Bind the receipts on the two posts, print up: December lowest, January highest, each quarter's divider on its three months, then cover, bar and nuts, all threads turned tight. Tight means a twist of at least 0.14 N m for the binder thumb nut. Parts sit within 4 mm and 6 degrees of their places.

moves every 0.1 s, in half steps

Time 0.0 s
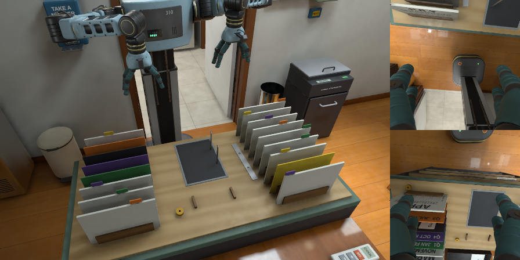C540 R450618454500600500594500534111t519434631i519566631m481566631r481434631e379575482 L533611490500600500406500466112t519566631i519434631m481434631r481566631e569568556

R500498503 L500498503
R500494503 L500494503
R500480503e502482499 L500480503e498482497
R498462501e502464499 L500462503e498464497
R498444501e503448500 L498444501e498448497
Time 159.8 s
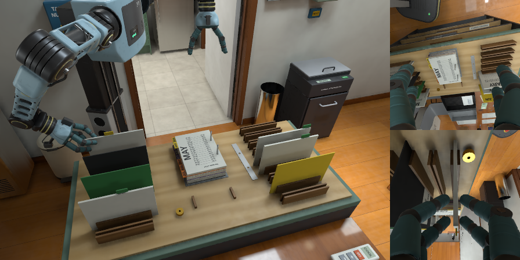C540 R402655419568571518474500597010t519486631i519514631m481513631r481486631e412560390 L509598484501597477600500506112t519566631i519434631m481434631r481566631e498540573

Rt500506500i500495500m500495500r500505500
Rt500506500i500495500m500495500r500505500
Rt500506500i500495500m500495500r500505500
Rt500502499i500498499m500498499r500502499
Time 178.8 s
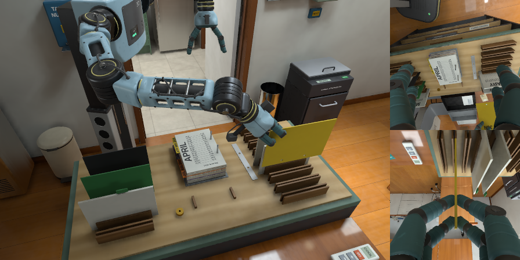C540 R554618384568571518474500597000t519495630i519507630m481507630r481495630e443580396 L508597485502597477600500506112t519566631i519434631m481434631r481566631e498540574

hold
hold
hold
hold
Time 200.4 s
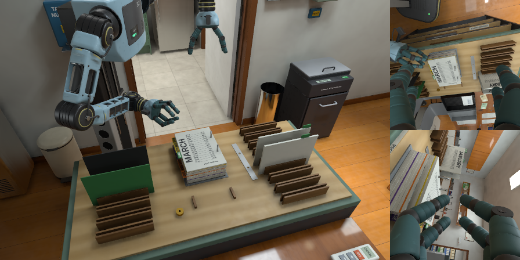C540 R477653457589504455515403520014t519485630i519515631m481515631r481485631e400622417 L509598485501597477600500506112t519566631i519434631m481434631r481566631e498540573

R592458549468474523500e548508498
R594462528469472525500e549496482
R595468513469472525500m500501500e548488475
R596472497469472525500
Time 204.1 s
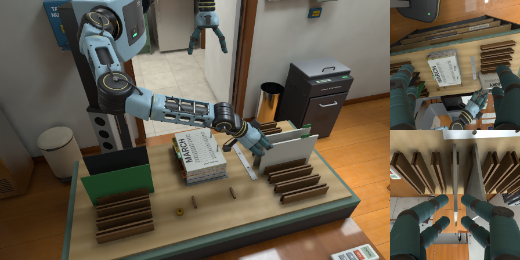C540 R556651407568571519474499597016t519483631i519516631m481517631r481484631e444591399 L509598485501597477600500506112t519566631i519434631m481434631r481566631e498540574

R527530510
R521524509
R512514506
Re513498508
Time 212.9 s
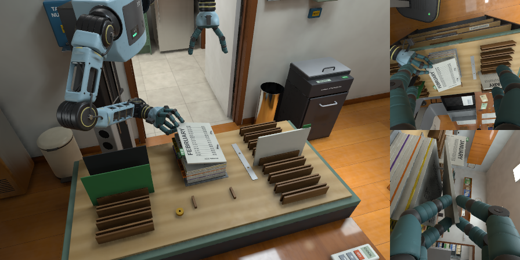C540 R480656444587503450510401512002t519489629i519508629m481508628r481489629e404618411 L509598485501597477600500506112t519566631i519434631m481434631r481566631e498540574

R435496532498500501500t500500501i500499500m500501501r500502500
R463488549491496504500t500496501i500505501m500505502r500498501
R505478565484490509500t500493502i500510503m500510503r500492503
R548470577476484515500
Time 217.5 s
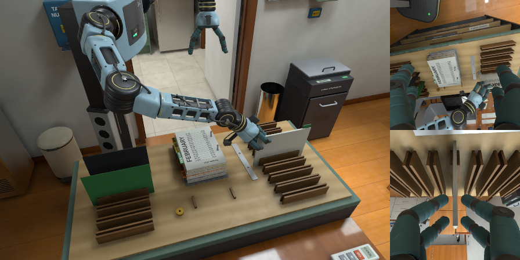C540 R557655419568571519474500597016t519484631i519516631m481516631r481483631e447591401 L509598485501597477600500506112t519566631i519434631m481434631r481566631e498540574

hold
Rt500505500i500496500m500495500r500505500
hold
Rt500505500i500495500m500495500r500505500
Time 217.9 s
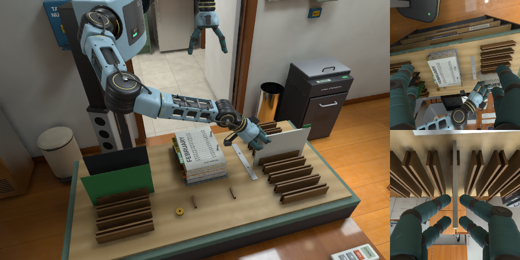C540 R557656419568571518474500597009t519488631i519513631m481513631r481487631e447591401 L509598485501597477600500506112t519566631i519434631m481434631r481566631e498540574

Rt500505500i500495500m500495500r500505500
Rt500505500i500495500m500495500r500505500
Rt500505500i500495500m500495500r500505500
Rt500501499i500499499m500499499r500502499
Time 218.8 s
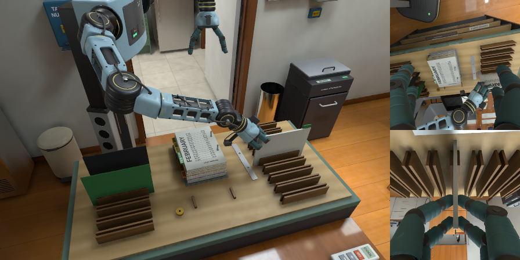C540 R557656419568571518474500597000t519493630i519508630m481508630r481493630e447591401 L509598485501597477600500506112t519566631i519434631m481434631r481566631e498540574

R500458503
R500426503t500528480
R496404505502502499500
R487396512507510493500e476460478
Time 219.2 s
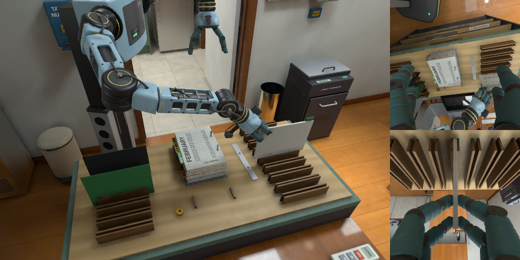C540 R557644419568571518475500597000t519493630i519508630m481508630r481493630e446588399 L509598485501597477600500506112t519566631i519434631m481434631r481566631e498540574

R478402521513520488500
R468424531519528482500
R462444537524532478500
R458466540527532476500
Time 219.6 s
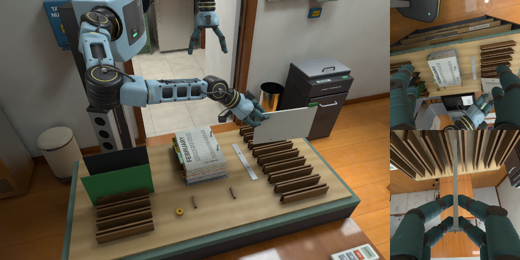C540 R553632423577562513490492599000t519493629i519508630m481508630r481493630e439583395 L509598485501597477600500506112t519566631i519434631m481434631r481566631e498540574

R456480539528534475500
R454494538530532476500
R451502538530532476500
R447508536531532475500
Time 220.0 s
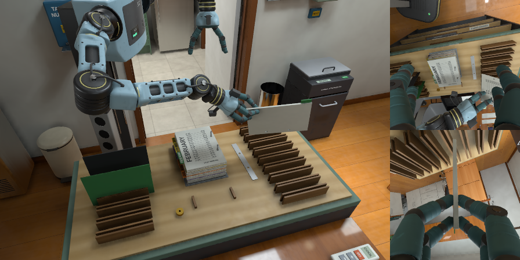C540 R546631428585551508505478597000t519493629i519508630m481508630r481493630e431586393 L509598485501597477600500506112t519566631i519434631m481434631r481566631e498540574

R444512535531532475500
R442514532530532473500
R439516532530532473500
R438518530530530473500
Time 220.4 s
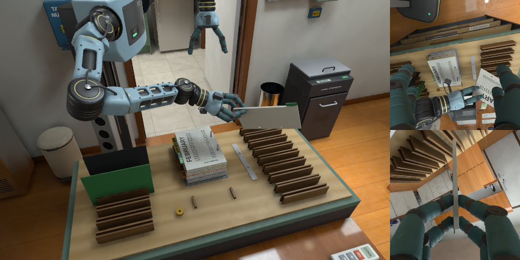C540 R537633433592539499518460590000t519494629i519508630m481508630r481493630e424592394 L509598485501597477600500506112t519566631i519434631m481434631r481566631e498540574

R435518530533530474500t499527481
R433518526533530474500
R430518526533530474500
R426518524530528473500
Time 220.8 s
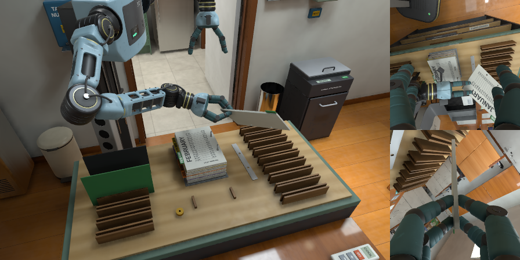C540 R525637437596525487526439575000t519493629i519508630m481508630r481493630e418598396 L509598485501597477600500506112t519566631i519434631m481434631r481566631e498540574

R423518523530528473500
R422518522533528474500e474536519
R421518520533528474500e475536520
R420518518533528474500
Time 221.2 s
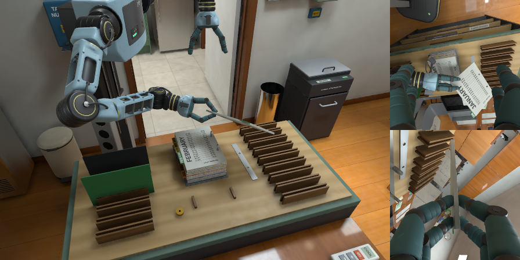C540 R513639440596516477527424560000t519494629i519508630m481508630r481493630e413603399 L509598485501597477600500506112t519566631i519434631m481434631r481566631e498540574

R417518518531528475500
R416518516534528475500
R413518516534526475500
R412518514534526475500
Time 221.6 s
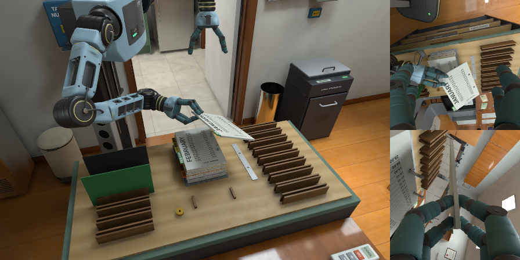C540 R498643442593509463523410536000t519494629i519508630m481508630r481493630e408609403 L509598485501597477600500506112t519566631i519434631m481434631r481566631e498540574

R413520513534526478500t500527482i500458463m500458462
R418520512532526479500
R428522513527524483500
R450528509519516489500
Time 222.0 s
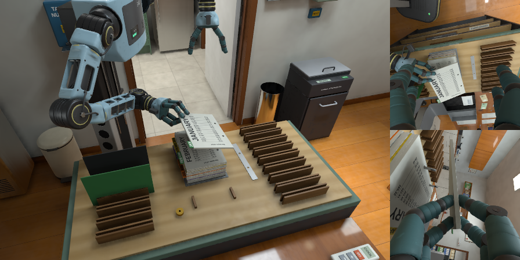C540 R484646443587507452516403516000t519494629i519508630m481508630r481493630e402614408 L509598485501597477600500506112t519566631i519434631m481434631r481566631e498540574

R472534505510508493500
R490526503
R497516502
hold
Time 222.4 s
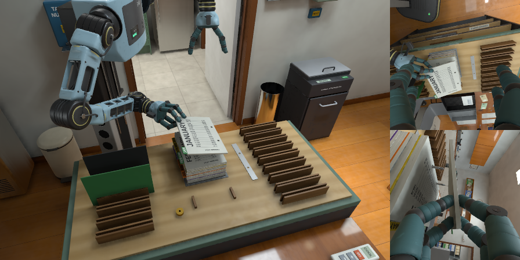C540 R482650443587507450515402513000t519494629i519508630m481508630r481493630e400616410 L509598485501597477600500506112t519566631i519434631m481434631r481566631e498540574

hold
hold
R497502502499502498500
R497506502e508508504
R498510504498504497500
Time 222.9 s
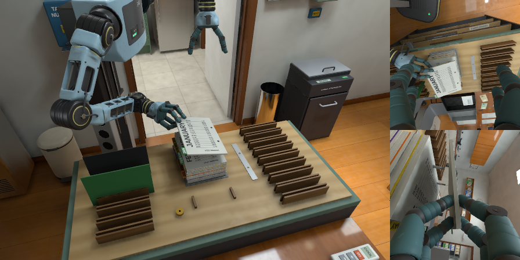C540 R482651443586507450515402513000t519494629i519508630m481508630r481493630e401616410 L509598485501597477600500506112t519566631i519434631m481434631r481566631e498540574

R500510503t500526483
R500510503
R498508501
R497510502
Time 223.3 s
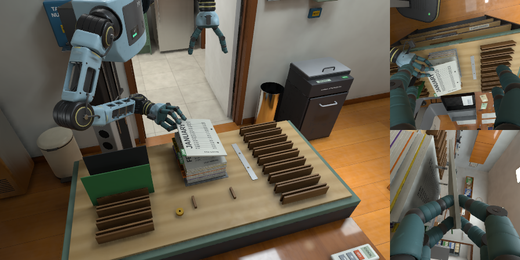C540 R482653443586505449514402513000t519494629i519508630m481508630r481493630e401618412 L509598485501597477600500506112t519566631i519434631m481434631r481566631e498540574

R497510502
R497512502
R497510502
R498508504
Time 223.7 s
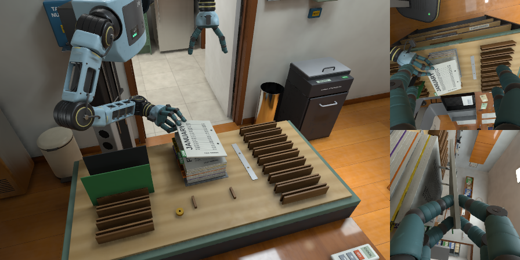C540 R482655443586505449514402513000t519494629i519508630m481508630r481493630e401619412 L509598485501597477600500506112t519566631i519434631m481434631r481566631e498540574

hold
R497500502498500501500
hold
hold
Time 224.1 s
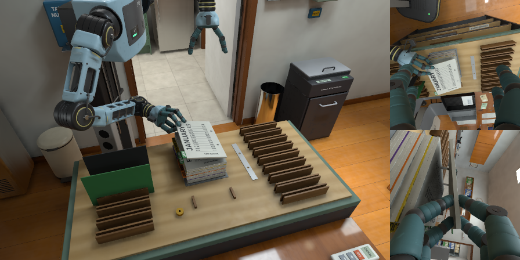C540 R482656444586506449514402514000t519494629i519508630m481508630r481493630e401619412 L509598485501597477600500506112t519566631i519434631m481434631r481566631e498540574

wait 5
R497498502500500500500t500514493i500475484m500474484r500524485
Rt499500500i500499500m500500499r500501500
Rt500498500i500502500m500502500r500498500
R497498502t500496500i500504500m500504500r500496500
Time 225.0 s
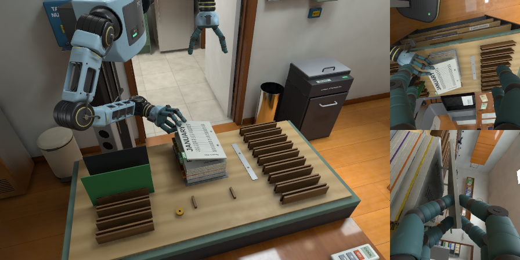C540 R482656444586506449515402513002t519492630i519511631m481510631r481491631e401618412 L509598485501597477600500506112t519566631i519434631m481434631r481566631e498540574

Rt500494500i500505499m500506499r500494499
Rt500493501i500506500m500506500r500493500
Ri500504500r500494500
Rr500496500
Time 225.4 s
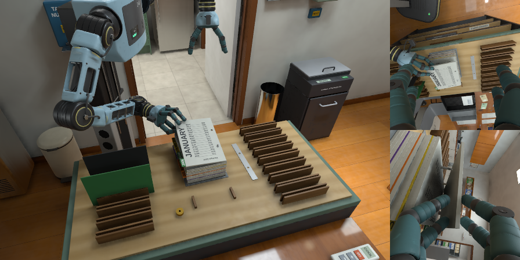C540 R482656444586506449515402513015t519485630i519517631m481516631r481483631e401618412 L509598485501597477600500506112t519566631i519434631m481434631r481566631e498540574

Rr500498500
R498496501r500501500
hold
R498494501t500502499i500496499m500496499r500504499
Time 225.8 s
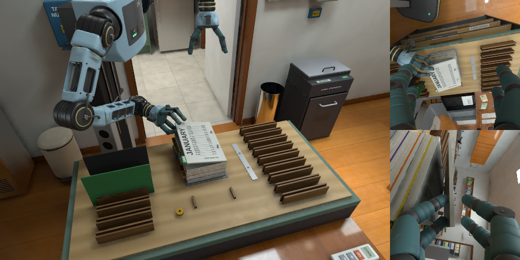C540 R482655443586506449515402513017t519484631i519517631m481516631r481481631e401618412 L509598485501597477600500506112t519566631i519434631m481434631r481566631e498540574

R487494507t500506498i500490497m500491497r500510497
R469496515t500509497i500486495m500486495r500514495
R448498523t500507498i500489496m500490496r500512496
R434498528t500503500i500496499m500496499r500506499
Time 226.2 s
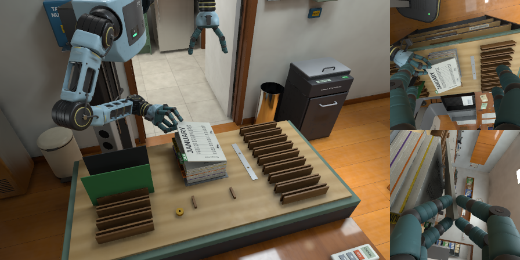C540 R478655445586506449515402513002t519490629i519508628m481506627r481491628e399618412 L509598485501597477600500506112t519566631i519434631m481434631r481566631e498540574

R424500525497496502500t500501500i500499500m500501501r500500501
R417504515493486507500t500492502i500511504m500511504r500491503
R410506501488476514500
R400508488485468521500t500494502r500493502
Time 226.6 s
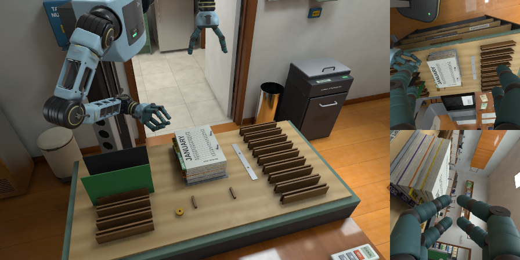C540 R465655448589508454518403517010t519486630i519512630m481512630r481486630e395614410 L509598485501597477600500506112t519566631i519434631m481434631r481566631e498540574

R393506478483466524500
R391504472482464526500
R392502467480464527500
R394500463479464525500
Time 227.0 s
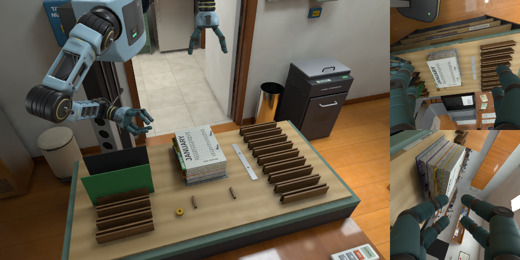C540 R448657444594518472526409531016t519484631i519516631m481516631r481484631e394598400 L509598485501597477600500506112t519566631i519434631m481434631r481566631e498540574

R395500460477464526500
R397498456477464526500
R398498455477466526500
R399498452477466526500
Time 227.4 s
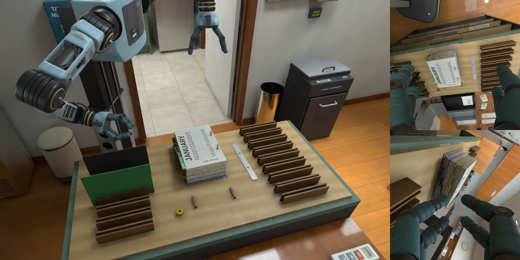C540 R433657438595528488531417547016t519484631i519516631m481516631r481484631e397585394 L509598485501597477600500506112t519566631i519434631m481434631r481566631e498540574

R399498449476466525500
R401496445476464525500
R405496443475464523500
R408496441474466522500
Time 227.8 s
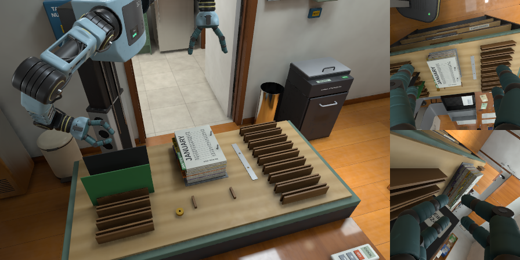C540 R414657428590543504530431565016t519484631i519516631m481516631r481484631e401576392 L509598485501597477600500506112t519566631i519434631m481434631r481566631e498540574

R411494438471466521500
R416494435471466521500
R421494429470464519500
R429494425470464517500
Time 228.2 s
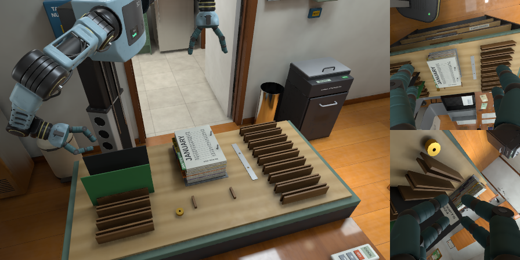C540 R400656417582555514523446581016t519484631i519516631m481516631r481484631e404571391 L509598485501597477600500506112t519566631i519434631m481434631r481566631e498540574

R441492422468464513500
R453490418467466512500
R470486413464466509500
R486484409465466506500
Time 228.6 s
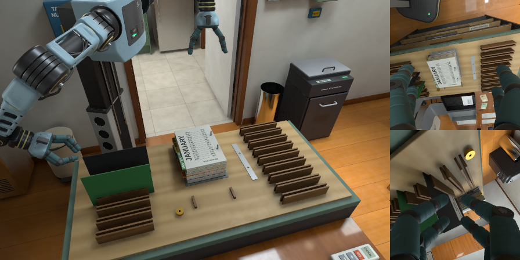C540 R391655403575564519508463593016t519484631i519516631m481516631r481484631e406569391 L509598485501597477600500506112t519566631i519434631m481434631r481566631e498540574

R507482407462466502500
R529478403463466500500
R549474403463468500500
R565472406464470499500
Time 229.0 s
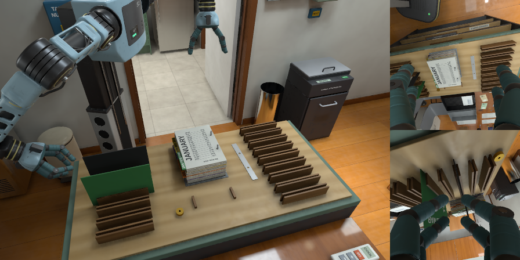C540 R394652387570568520488483598016t519484631i519516631m481516631r481484631e411564391 L509598485501597477600500506112t519566631i519434631m481434631r481566631e498540574

R568472419469474498500
R560476437476480498500
R541482458483486500500
hold
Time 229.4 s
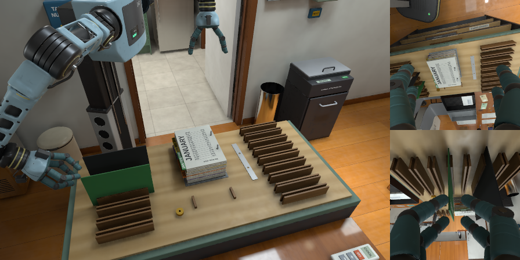C540 R404648375568571519476497597016t519484631i519516631m481516631r481484631e417558391 L509598485501597477600500506112t519566631i519434631m481434631r481566631e498540574

hold
hold
hold
hold
R509510506
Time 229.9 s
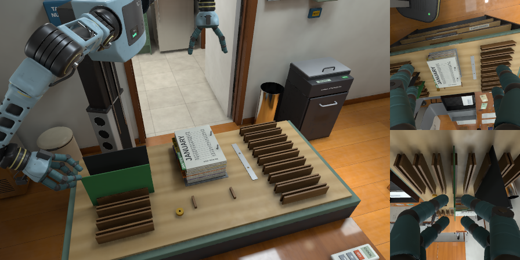C540 R406648374568571519474500597016t519484631i519516631m481516631r481484631e418557391 L509598485501597477600500506112t519566631i519434631m481434631r481566631e498540574

R520520508499500498500
R531530509
R534534510
R531530509499502498500
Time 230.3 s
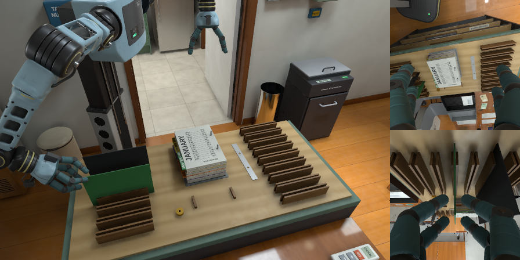C540 R410652375568571518474500597016t519484631i519516631m481516631r481484631e418557391 L509598485501597477600500506112t519566631i519434631m481434631r481566631e498540574

R526524508
R515514507
R505506504500500500500
hold
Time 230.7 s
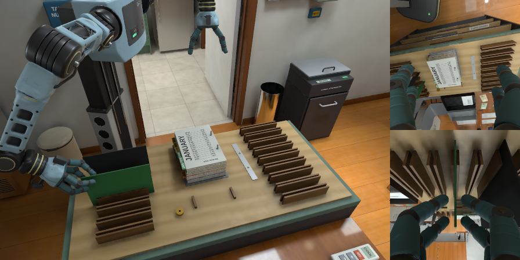C540 R414655375569571518475500597016t519484631i519516631m481516631r481484631e417558391 L509598485501597477600500506112t519566631i519434631m481434631r481566631e498540574

Rt500505500i500495500m500495500r500505500
hold
Rt500505500i500495500r500505500
Rt500505500i500495500m500495500r500505500
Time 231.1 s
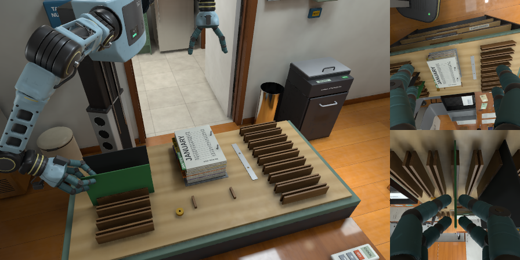C540 R414655375569571518475500597007t519488631i519512631m481512631r481488631e417558391 L509598485501597477600500506112t519566631i519434631m481434631r481566631e498540574

Rt500505500i500495500m500495500r500505500
Rt500505500i500495500m500495500r500505500
R500494503t500505500i500495500m500495500r500505500
R500480503t500506497i500491496m500492496r500508496
